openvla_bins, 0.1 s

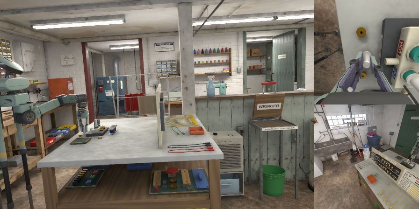R -573 194 1929, 6 99 13, 100 -5 -4, 18. Base. Camera 1316, -6 -99 -13

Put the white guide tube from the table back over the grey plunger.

128 123 127 128 128 128 29 128 128 128
